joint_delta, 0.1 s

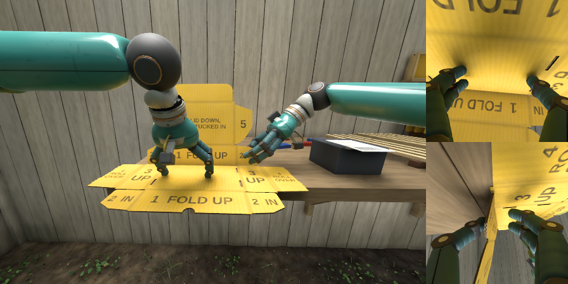R joints 76 46 -38 73 105 -75 -150, 588 -78 41, -4 73 -68, -100 -2 4, 30, tips 0 -22 144, 12 25 147, -12 25 147. L joints 90 53 -68 119 53 -86 -2, 512 89 22, 45 -4 -89, -2 100 -5, 91, tips 0 55 146, 12 -54 147, -12 -53 147. Torso joints 412. Base. Head 3 14. Camera 191 5 172, 97 5 -24, 5 -100 0

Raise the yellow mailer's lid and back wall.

R515510477466514484482502t500498501i500500500m500500500 L492502485490493525499485t500496501i500503501m500500500 B500500500
